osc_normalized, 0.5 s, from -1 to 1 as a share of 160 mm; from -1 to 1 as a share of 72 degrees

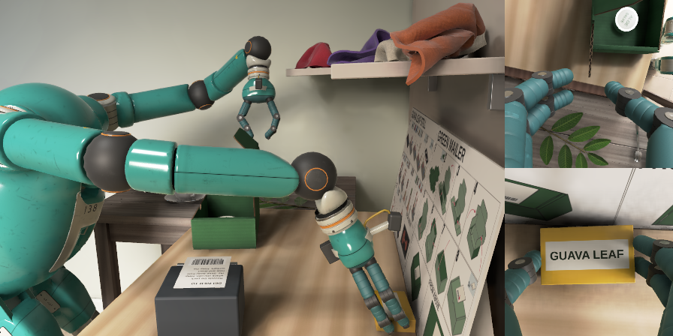R 766 -430 835, 49 -4 -87, -9 -100 -1, 86, tips 0 -54 146, 12 49 147, -12 49 146. L 558 128 1033, -1 -31 -95, -100 2 1, 30, tips 0 24 146, 12 -23 147, -12 -23 147. Base. Camera 595 -1070 1192, -5 98 -21, 100 4 -4

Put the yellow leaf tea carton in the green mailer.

[-0.045, 0.019, 0.158, 0.000, 0.000, 0.000, -0.10, 0.000, 0.025, -0.002, 0.000, -0.020, 0.000, 0.000, -0.019, 0.000, 0.000, 0.000, 0.000, 0.000, 0.000, 0.000, 0.52, 0.000, 0.000, 0.000, 0.000, 0.000, 0.000, 0.000, 0.000, 0.000, 0.000, 0.000, 0.000]
